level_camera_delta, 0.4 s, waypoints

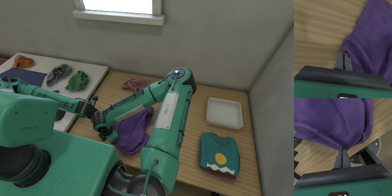R -223 770 356, 2 100 5, 69 3 -72, 2. L -303 834 516, 28 93 23, 92 -20 -34, 3. Base. Camera 871, -4 77 64, 100 5 0

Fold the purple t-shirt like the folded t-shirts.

R499500499500500500498 L500500500500500500497 B500500500
